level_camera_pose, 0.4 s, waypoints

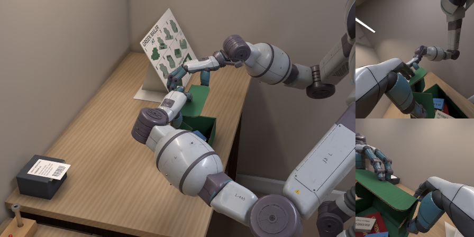R 32 859 1485, -38 89 -26, -92 -40 -2, 74, tips 22 11 153, 30 106 155, 6 106 155. L 20 838 1306, 21 78 59, -25 63 -74, 105, tips 23 4 154, 30 -122 154, 6 -121 155. Base. Camera 1028, 0 54 84, 100 -1 0
R508715621462589474408460498074t500500500i500500500m500500500 L505709577521578559475563426105t500500500i500500500m500500500 B500500500

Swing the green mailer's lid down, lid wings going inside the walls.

R511724622476592471403474498075t502499500m500499500 L510718574528580553465560428091t498497500i499504501m500501500
